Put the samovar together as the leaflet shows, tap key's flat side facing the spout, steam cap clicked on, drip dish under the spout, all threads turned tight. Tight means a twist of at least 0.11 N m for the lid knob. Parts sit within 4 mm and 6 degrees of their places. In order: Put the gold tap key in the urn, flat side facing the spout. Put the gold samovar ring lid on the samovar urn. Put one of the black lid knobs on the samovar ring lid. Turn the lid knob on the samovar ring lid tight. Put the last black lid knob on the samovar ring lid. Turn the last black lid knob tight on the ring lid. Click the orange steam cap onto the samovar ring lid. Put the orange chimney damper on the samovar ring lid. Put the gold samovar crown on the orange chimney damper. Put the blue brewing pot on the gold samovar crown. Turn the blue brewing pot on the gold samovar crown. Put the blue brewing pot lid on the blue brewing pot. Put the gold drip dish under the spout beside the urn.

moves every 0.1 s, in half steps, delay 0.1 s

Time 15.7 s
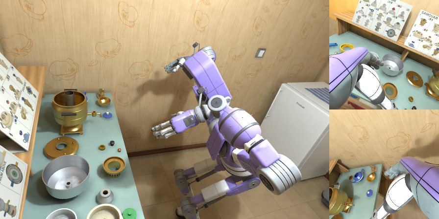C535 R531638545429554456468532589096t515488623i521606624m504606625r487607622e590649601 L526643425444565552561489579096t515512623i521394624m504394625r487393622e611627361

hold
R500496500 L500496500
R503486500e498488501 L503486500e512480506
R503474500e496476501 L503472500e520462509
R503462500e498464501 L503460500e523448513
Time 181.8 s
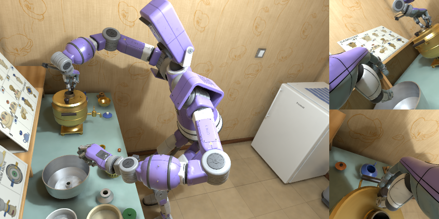C535 R401672514500600500488500599025t515527624i524565625m507568625r490543556e447606546 L455683403442577527569564468034t515477624i524429625m506429625r490460566e569642375

R501500502500396500500r500499505e517474573
R500498500500396500500r500498506
R502500499499396498500r500498506
R502500499499396498500r500499505e530500589
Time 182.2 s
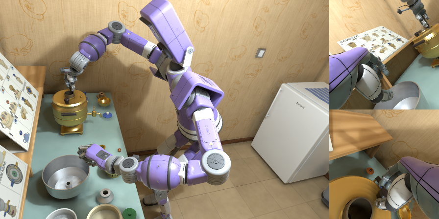C535 R401672514500600501423500564029t515525624i524568625m507569625r490540562e451603563 L455683403442577527569564468034t515477624i524429625m506429625r490460566e569642375

R500500500499396498500i500501500r500500504
R500500500498396501500e537534598
R501498502498398501500
R500500503499400498500
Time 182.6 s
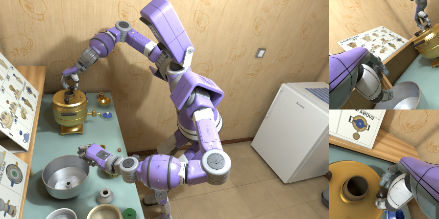C535 R401672513500600501400500504030t515524624i524569625m507570625r490540566e456605577 L455682403442577527569564468034t515477624i524429625m506429625r490460566e570642375

R498502501499402498500
R498500501497408500500e523516535
R497500502497416500500
R497498502499420498500
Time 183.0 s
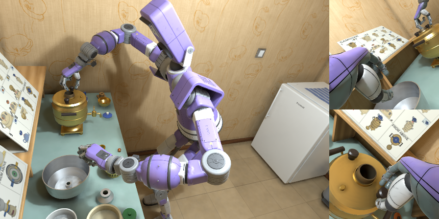C535 R402672513500600501425501434030t515524624i524569625m507570625r490540566e463611589 L455683403442577527569564468034t515477624i524429625m506429625r490460566e569642375

R497500502499420498500e490540497 Le500502500
R497500500499420498500e482554487 Le500502500
R498502501499410498500
R500500500500404500500
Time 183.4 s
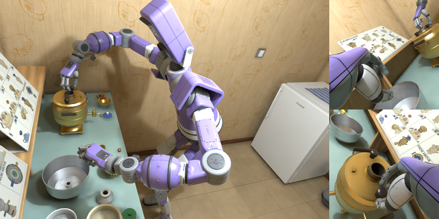C535 R401672514500600501474501404030t515524624i524569625m507570625r490540566e459620586 L455683403442577527569564468034t515477624i524429625m506429625r490460566e570643375

R500500500498432501500
R500502497500472500500
hold
hold
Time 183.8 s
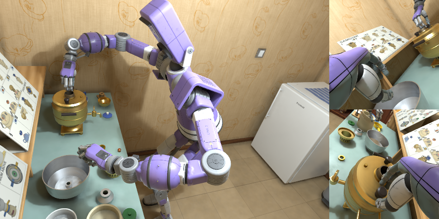C535 R401671514500600500504500400029t515524624i524569625m506568625r490540566e456622581 L455683403442577527569564467034t515477624i524429625m506429625r490460566e570643375

Rt500502500i500500501m500499501
R500500500500500500500t500505500i500497500m500496500
Ri500496500
Rt500504500i500495500m500495500
R500500500t500499500i500496500m500496500
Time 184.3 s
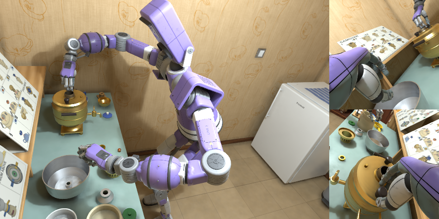C535 R401672514500600500504500400023t515528624i524566625m506565625r490540566e456622581 L455683403442577527569564468034t515477624i524429625m506429625r490460566e570643375

Ri500496500m500496500
Ri500495500m499500500
Rt500501500i500499500m500499500
Rt501508499i499498499m500497499
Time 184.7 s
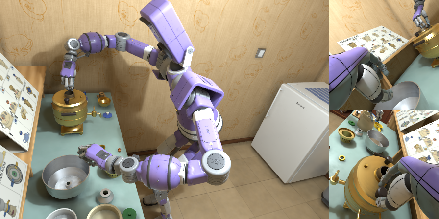C535 R401672513500600500504500400021t515527625i524563626m506562625r490540566e456622581 L455683403442577527569564468034t515477624i524429625m506429625r490460566e570643375

Rt501513497i499496498m500494498r500500497
R500500500500502500500t501511497m500495498
R500500500500520500500t501511497i499494498m500495498r500500497
R500500500500542500500r500500497
R500500500500564500500
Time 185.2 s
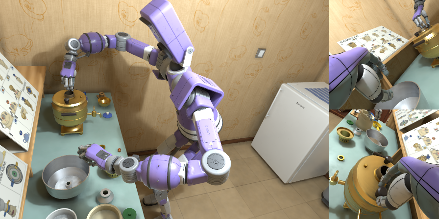C535 R401672514500600500495500400018t515529624i524563625m506561625r490541563e458621584 L455683403442577527569564468034t515477624i524429625m506429625r490460566e570643375

R500500500500582500500i499495499r500500497
R500500500500588500500t502512497i499494499m499494498r500501497
R500500500498588501500t502514496i499493498m499493497
R502500499498586501500t502516496r500501497
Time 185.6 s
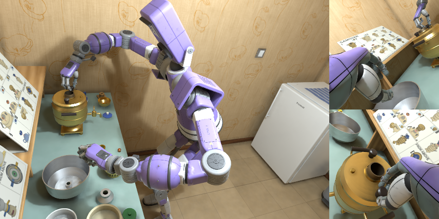C535 R401672514500600501448501414018t514529624i524562625m506561625r490541559e462619589 L455683403442577527569564468034t515477624i524429625m506429625r490460566e570643375

R502500499500590500500t502516495
R499500498500600500500t503516495r500501498
R498500497500604500500
R498500497500610500500
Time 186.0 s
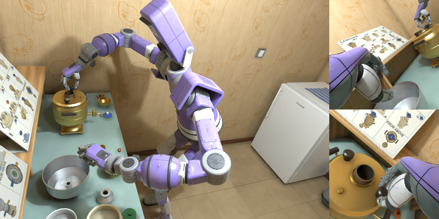C535 R402672514500600500404500471017t513529624i524562625m506561625r490542556e460617586 L455683403442577527569564468034t515477624i524429625m506429625r490460566e570643375

R498500497500614500500
R498500497500614500500e452484408
R498500497503614500500e457480401
R499498498503614500500
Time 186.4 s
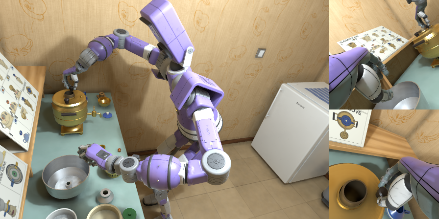C535 R401672514500600499413501549017t513529624i524562625m506561625r490543556e451614569 L455683403442577527569564468034t515477624i524429625m506429625r490460566e570643375

R500500497502612499500e470488398
R502502499500614497500e479464394
R502500499503614498500e491454392 Le500500500
R500500500502614499500e495480404
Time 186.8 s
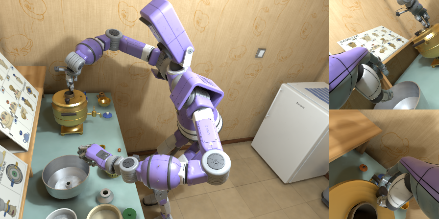C535 R401672514500600499474501596017t514530624i524562625m506561625r490543556e447609549 L455682403442577527569564468034t515477624i524429625m506429625r490460566e570642375

R500498500500586500500
R500500500500542500500t505515496i498493498r500501500
hold
hold
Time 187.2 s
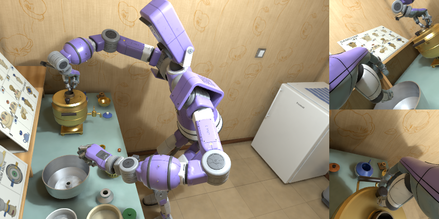C535 R401672514500600500522500598017t514530624i524562625m506561625r490543556e446610541 L455683403442577527569564468034t515477624i524429625m506429625r490460566e570643375

Rt503515496
R500500500t501507498i500496499m500497499
Rt499500500i500499500m500501500
R500500500499498498500t499499500i500501500
R500500500499490498500t500498500i500502500m500502500
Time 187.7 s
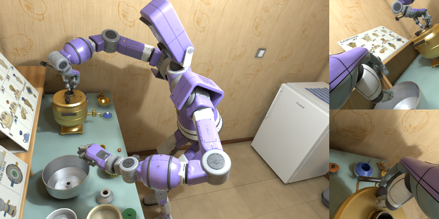C535 R401672514500600500521500598020t515528624i524564625m505562625r490543556e446610541 L455683403442577527569564468034t515477624i524429625m506429625r490460566e570643375

R500500500500452500500t500498500i500502500m500502500e504480525
R500500500500412500500t500497500i500503500m500504500
R500498500500390500500t500497500i500503500m500504500
R500498500500386500500t500498500i500503500m500505500r500499501e521468581
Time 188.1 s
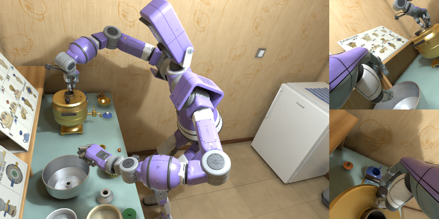C535 R401672514500600500480500598025t515526624i524566625m505565625r490543556e447606546 L455683403442577527569564468034t515477624i524429625m506429625r490460566e570643375

R502500499500386500500r500498505
R502500499499388498500r500499505
R502500499499388498500m501501500r500499505e533506599
R500500500499388498500r500499505
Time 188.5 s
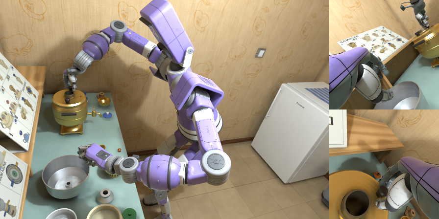C535 R401672513501600501410500544029t515524624i524569625m506569625r490542561e453603569 L455683403442577527569564468034t515477624i524429625m506429625r490460566e570643375

R501500502500388500500r500499504e540536598
R500500503498388501500r500499503
R500500503497398500500
R500500503497406500500
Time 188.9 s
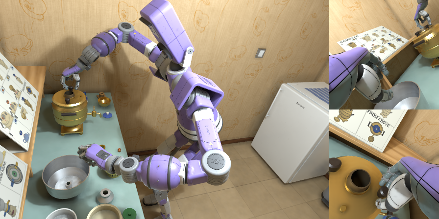C535 R402672513500600501403500475030t515524624i524569625m506569625r490540565e459608583 L455683403442577527569564468034t515477624i524429625m506429625r490460566e570643375

R498500501499414498500r500500501e514516524
R497500502499418498500
R496500501499418498500
R498504501499416498500e484540490
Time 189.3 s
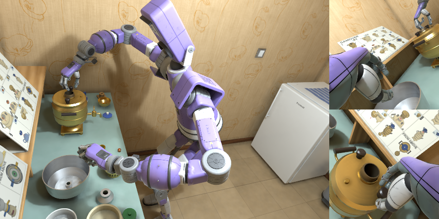C535 R402672514500600501435501424030t515524624i524569625m506569625r490540566e463612589 L455683403442577527569564468034t515477624i524429625m506429625r490460566e570642375

R497500500499410498500e474554477 Le502504499
R500500500499418498500
R500496500497448500500
hold
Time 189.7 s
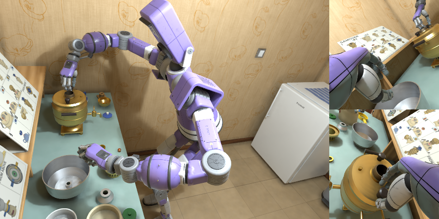C535 R401672514501600500490500401030t515524624i524569625m506569625r490540566e458621584 L455683403442577527569564468034t515477624i524429625m506429625r490460566e570643375

R500500500
hold
Rt500504500i500496500m500497500
Rt500505500i500495500m500496500
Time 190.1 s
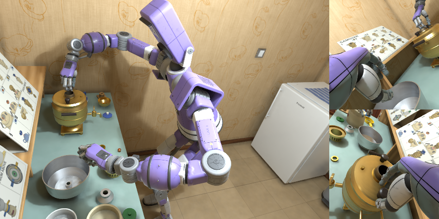C535 R401672514501600500491500400028t515525624i524568625m506569625r490540566e457621584 L455683403442577527569564468034t515477624i524429625m506429625r490460566e570643375

Ri500495500m500496500
Rt500504500i500494500m500496500
Rt500499500i500495500m500496500
Ri500494500m500501500
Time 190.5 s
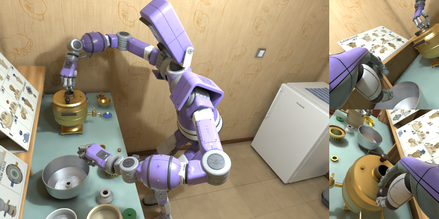C535 R401672514501600500491500400020t515528625i524561626m507565625r490540566e457621584 L455683403442577527569564468034t515477624i524429625m506429625r490460566e570643375

Rt500501500i500498500m500499500
Rt501509498i499496498m500497498r500500499
Rt501512497i499495498m500494498r500500497
Rt501512497
R500500500500506500500t501512497i499494498r500500497
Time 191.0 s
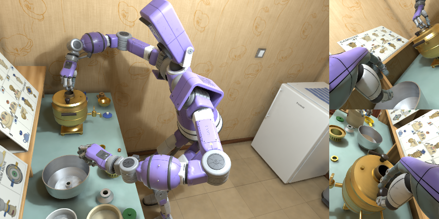C535 R401672514501600500491500400018t515529624i524560625m507564625r490540564e457621584 L455683403442577527569564468034t515477624i524429625m506429625r490460566e570643375

R500500500500526500500m499494498r500500497
R500500500501550502500
R500500500501570502500r500500497
R498500501500582500500t502513497i498493498r500500497
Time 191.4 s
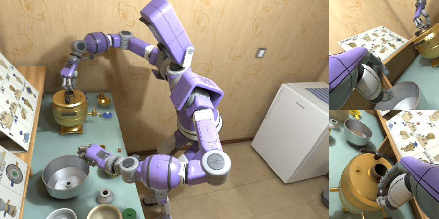C535 R401672513500600501461501408017t514530624i524559625m506564625r490540561e461620588 L455683403442577527569564468034t515477624i524429625m506429625r490460566e570643375

R498500501498588501500t502514496m500493497
R501500502498588501500t502516495i498491497m500492497r500501497
R501500502500590500500e495500494 Le500498500
R500500500500598500500m500491497
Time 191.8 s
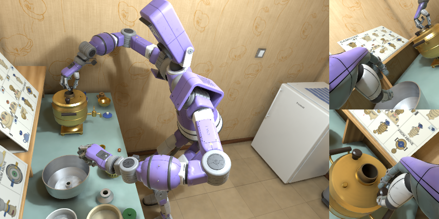C535 R401672513500600500415500448016t515531624i524560626m506564625r490541557e462618590 L455683403442577527569564468034t515477624i524429625m506429625r490460566e570643375

R498500501500590500500r500501499
R498500501501556502500
hold
R500500503500502500500t501513496i498492497m499492497r500501499
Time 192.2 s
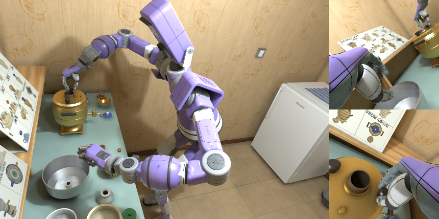C535 R401672513500600500401500487016t515530624i524560626m507564625r490542556e459618585 L455683403442577527569564468034t515477624i524429625m506429625r490460566e570643375

Rt501514496
Rt501515496i498491497
R500500500500500500500
hold
hold
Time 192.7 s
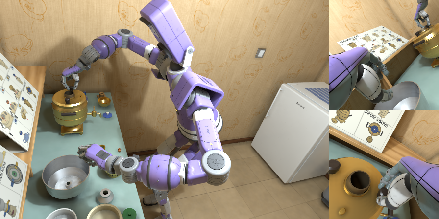C535 R401672513500600500401500487017t515530624i524559625m506564625r490543555e459618585 L455683403442577527569564468034t515477624i524429625m506429625r490460566e570643375

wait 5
Rt500513496i499493497m500493497
R500500503500498500500t500505499i500497499m500497499
Rt500499500i500501500m500501500
R500500503500490500500t500499500
R501500502502458499500t500498500i499502500m500502500
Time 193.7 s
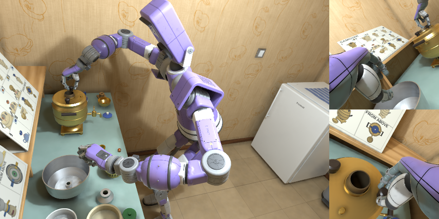C535 R401672513500600500401500486019t515528624i524561626m506565625r490543555e459618586 L455683403442577527569564468034t515477624i524429625m506429625r490460566e570643375

R501500502502426499500t500498500i499502500m500502500
R501502502499410498500t500495500i500506500m500505500r500499501
R501500502497408500500t500496500i500508499m500504500r500499505
R498498501498410501500t500498500m500502500r500499506
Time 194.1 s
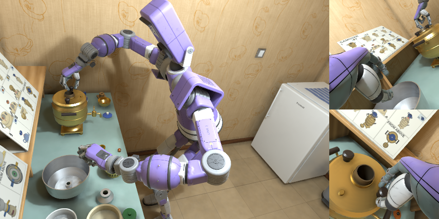C535 R402672514501600501421501439027t515525624i524565626m506568625r490542556e463620591 L455683403442577527569564468034t515477624i524429625m506429625r490460566e570643375

R497498500498412501500i500503500r500500506e491504489
R499500498497432500500r500499505
R499500498497466500500i500499500r500499504
Ri500499500r500499503
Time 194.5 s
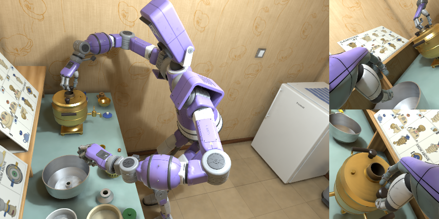C535 R401672514500600500462500407031t515524624i524570625m506569625r490541563e461621588 L455683403442577527569564468034t515477624i524429625m506429625r490460566e570643375

Rr500499502
Rt500501500
Rt500505500i500495500m500495500
hold
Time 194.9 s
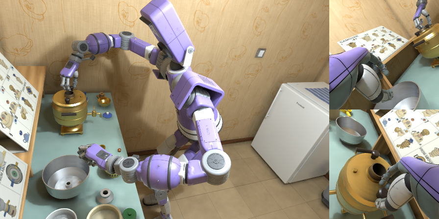C535 R401672514500600500464500407028t515525624i524569625m506568625r490540566e461621588 L455683403442577527569564468034t515477624i524429625m506429625r490460566e570643375

Rt500505500i500495500m500495500
Rt500499500i500495500m500495500
Rt500499500i500495500m500495500
Ri500495500m501500500
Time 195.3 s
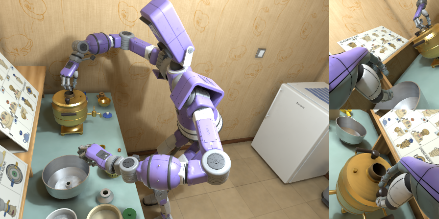C535 R401672513500600499464500407021t515526625i524562626m506563626r490540566e461621588 L455683403442577527569564468034t515477624i524429625m506429625r490460566e570643375

Rt500502500i500499500m500499500
Rt501509498i499498499m500496498r500500499
Rt501515496i499495498m499493497r500500497
Rt501513496i499494498
R500500500500514500500i499493498m500493497r500500497
R500498500500536500500t501512497r500500497
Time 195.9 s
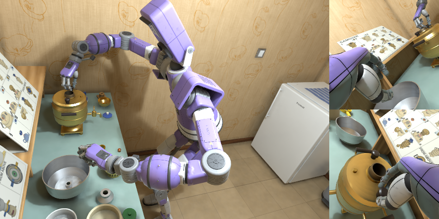C535 R401672514500600500463500407018t515529624i524561625m506562625r490540563e461621589 L455683403442577527569564468034t515477624i524429625m506429625r490460566e570643375

R500498500501556502500i499494498
R500498500501568502500r500500497
R500500500500574500500t502514496i499493498m499492497r500501497
R500498500500576500500t502516496m499491497
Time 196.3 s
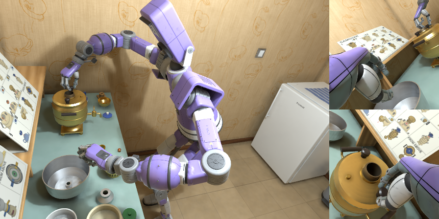C535 R401672514500600500434500424018t515529624i524561625m507562625r490540560e463620590 L455683403442577527569564468034t515477624i524429625m506429625r490460566e570643375

R500498500500566500500t502517495i499492497r500501498e490486487
R500498500500556500500t503515496i499493498r500501498
R498498501500548500500
R498498501500544500500t506516496i498494498r500501499
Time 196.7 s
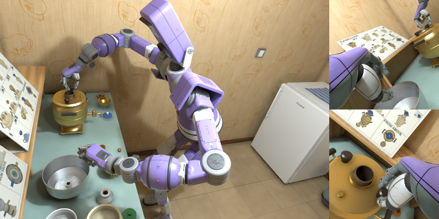C535 R402672513500600500406500466017t512529624i525559625m506562626r490542557e461617588 L455683403442577527569564468034t515477624i524429625m506429625r490460566e570643375

R498500501500544500500t507517495i498493498m500490496r499501499
R498500501500542500500
R498500501500544500500
R498500501500544500500t508518495e482490471
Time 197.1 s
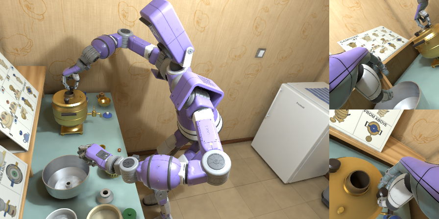C535 R401672513500600500400500496016t511529624i524559625m506562626r489543556e457617583 L455683403442577527569564468034t515477624i524429625m506429625r490460566e570643375

R498500501500532500500
R498498501500516500500
Rt511518495
hold
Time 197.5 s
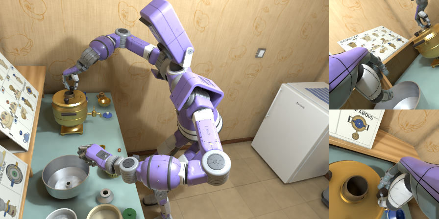C535 R401672513500600500401500515016t511529624i524558625m507562626r489543556e456616580 L455683403442577527569564468034t515477624i524429625m506429625r490460566e570643375

R498500501i498495498
Rt505508498i499498499m499495498
Rt499500500i500501500m500500501
Rt500499500m500501500
Rt500499500i500502500m500502500
Rt500499500i500502500m500503500
Rt500498500i500503500m500504500
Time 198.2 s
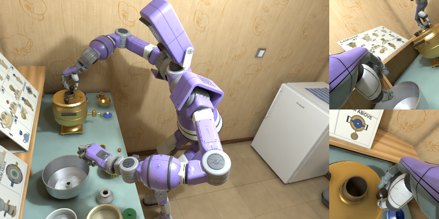C535 R401672514500600500401500515022t511525624i524561625m506564626r489543556e456616580 L455683403442577527569564468034t515477624i524429625m506429625r490460566e570643375

Rt502493499i500510500m500508499r500498504
Rt503494500i500510500m500506499r501497506
Rt503498500r501498508
Rt502502500
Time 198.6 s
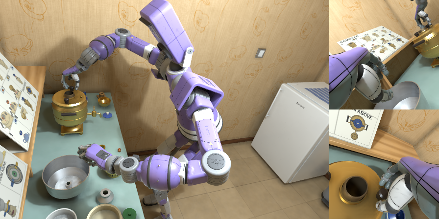C535 R401672514500600500401500515036t513520624i524570625m506571625r490540562e456616580 L455683403442577527569564468034t515477624i524429625m506429625r490460566e570643375

Rt502502500i499501500r500500504
hold
hold
R497500500500490500500r500500501
R492500499500478500500
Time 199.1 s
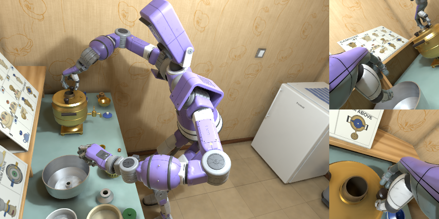C535 R401672513500600500401500514035t515522624i523571625m506571625r490540565e456616580 L455683403442577527569564468034t515477624i524429625m506429625r490460566e570643375

R489500499500472500500
R489500499500472500500
R489500499500474500500t500502500
R490500497500478500500
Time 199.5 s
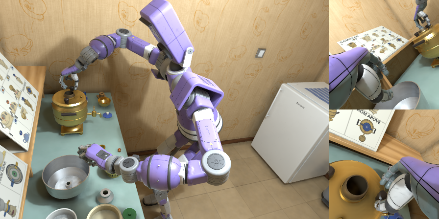C535 R399672513500600500400500495037t516519624i523571625m506571625r490540566e457617583 L455683403442577527569564468034t515477624i524429625m506429625r490460566e570643375

Rt499505500
R496500501
Rt499505499
Rt499505499
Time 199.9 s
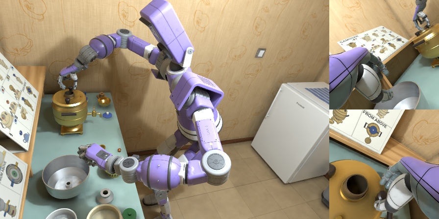C535 R398672513500600500401500488036t516521625i523571625m506571625r490540566e458617583 L455683403442577527569564468034t515477624i524429625m506429625r490460566e570643375

hold
Rt499504500
hold
hold
